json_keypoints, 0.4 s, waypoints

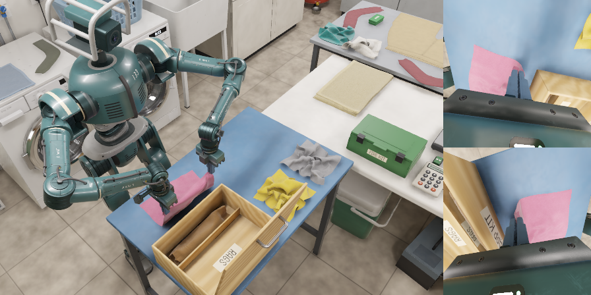R 409 -128 910, 0 1 -100, -100 2 0, 3. L 412 118 916, -1 -1 -100, 100 -2 -1, 2. Base. Camera 1142 -591 2084, -48 51 -72, 75 66 -4
{"right": {"points": [409.6, -128.8, 1029.7, 420.5, -128.5, 909.6, 397.9, -127.9, 909.7]}, "left": {"points": [412.9, 119.6, 1036.5, 422.9, 118.2, 916.4, 401.3, 118.6, 916.6]}, "base": [0.0, 0.0, 0.000]}

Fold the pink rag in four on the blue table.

{"right": {"points": [374.8, -129.9, 1013.4, 387.3, -128.7, 893.4, 362.6, -128.0, 893.4]}, "left": {"points": [380.0, 120.7, 1019.2, 392.3, 119.9, 899.3, 369.2, 120.1, 899.2]}, "base": [0.0, -0.1, 0.000]}
